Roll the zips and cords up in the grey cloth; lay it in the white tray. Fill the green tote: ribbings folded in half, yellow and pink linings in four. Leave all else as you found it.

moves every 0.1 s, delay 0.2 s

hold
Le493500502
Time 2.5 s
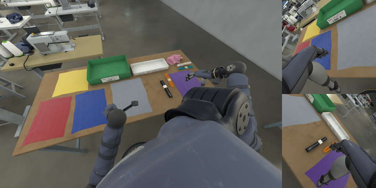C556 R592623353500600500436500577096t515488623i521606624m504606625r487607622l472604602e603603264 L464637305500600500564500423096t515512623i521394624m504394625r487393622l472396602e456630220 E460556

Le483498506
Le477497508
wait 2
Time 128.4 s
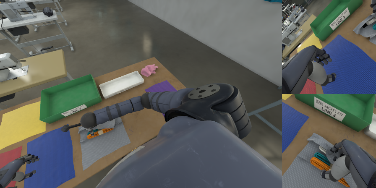C556 R421660288492592461454531583034t515513624i515580625m506544574r490540566l479539560e512613317 L366648242498600505533505406036t515479624i521428625m504428625r488427621l473425609e387556153 E460556

R501500493505499500500
R504499488504499500500e496500497
R507498485503500499500e497500497
R507493488
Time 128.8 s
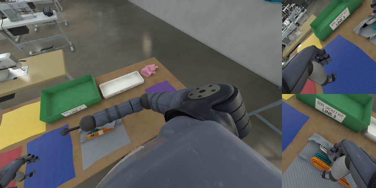C556 R422660286493594467452526584034t515513624i515580625m506544574r490540566l479539560e511613315 L366648242498600505533505406036t515479624i521428625m504428625r488427621l473425609e387556153 E460556

R506488493
R504485499
R502485505
R499488512
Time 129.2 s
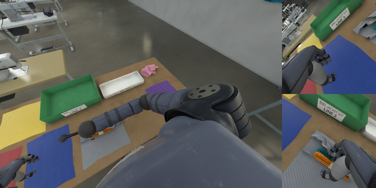C556 R424657282494595469453524585034t515513624i515580625m506544574r490540566l479539560e510613315 L366649242498600505533505406036t515479624i521428625m504428625r488427621l473425609e387557153 E460556

R496492516
R494496517 L500500500
R492499516
R492502515
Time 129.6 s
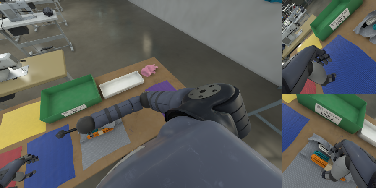C556 R423652287494595469453524585034t515513624i515580625m506544574r490540566l479539560e510611318 L366649242498600505533505406036t515479624i521428625m504428625r488427621l473425609e387557153 E460556

R493505513
R495506510
R496504506
R498502503
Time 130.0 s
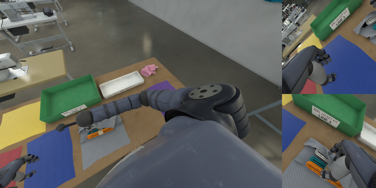C556 R420654293494595469453525585034t515513624i515580625m506544574r490540566l479539560e509610319 L366649242498600505533505406036t515479624i521428625m504428625r488427621l473425609e387557153 E460556

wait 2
Ri500501500
Rt500498501i500504501m500500504r500500501
Rt500490501i502511501m499504521r500499513l501498505
Rt500483501i504520500m498526543r498511539l501500525
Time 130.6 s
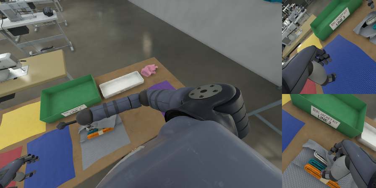C556 R419654294494595469453525585034t515513624i515580625m506544574r490540566l479539560e509610319 L366649242498600505533505406036t515479624i521428625m504428625r488427621l473425609e387557153 E460556

Rt500482500i505520499m498552546r496544553l497523546
Rt500487499i502512499m499552530r496565541l492558540
Rt500491497i502506498m500536509r499550519l492560520
Rt500495498m500517499r501530501
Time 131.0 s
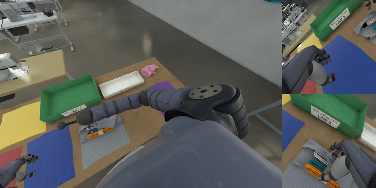C556 R419654294494595469453524585080t515495625i519602625m504577623r487562615l478546597e509610319 L366649242498600505533505406036t515479624i521428625m504428625r488427621l473425609e387557153 E460556

Rt500496499m500510499r501511498l500516494
Rl500509496
hold
hold
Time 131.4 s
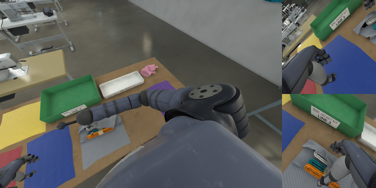C556 R419654294494595469453525585096t515488623i521605624m504605625r487605622l472600605e509610319 L366649242498600505533505406036t515479624i521428625m504428625r488427621l473425609e387557153 E460556

R502500498502500501500e499498502
R504500495504500501500l501499501
R505500495507500501500i500499501
R504501496510500501500l501500500
